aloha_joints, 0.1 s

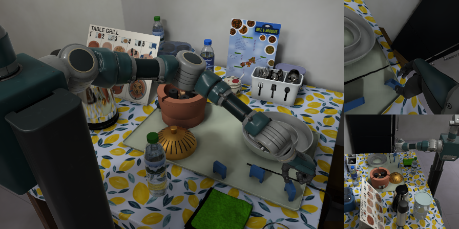R joints -43 66 -119 75 -42 -50 -66, -424 -540 83, 0 1 -100, -74 -67 -1, 28, tips 15 26 125, 23 68 126, 6 68 125, -10 40 66, -22 39 60. Torso joints 809. Base. Camera -560 183 845, 53 -60 -60, -77 -63 -4
[-0.756, 1.157, -2.076, 1.305, -0.729, -0.880, -1.149, 0.29, 0.015, 0.026, 0.125, 0.023, 0.068, 0.126, 0.006, 0.068, 0.125, -0.010, 0.040, 0.066, -0.022, 0.039, 0.060, 0.809, 0.000, 0.000, 0.000]

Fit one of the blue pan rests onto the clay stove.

[-0.752, 1.156, -2.075, 1.308, -0.721, -0.877, -1.158, 0.29, 0.015, 0.025, 0.125, 0.023, 0.068, 0.126, 0.006, 0.068, 0.126, -0.010, 0.040, 0.066, -0.021, 0.039, 0.060, 0.809, 0.000, 0.000, 0.000]
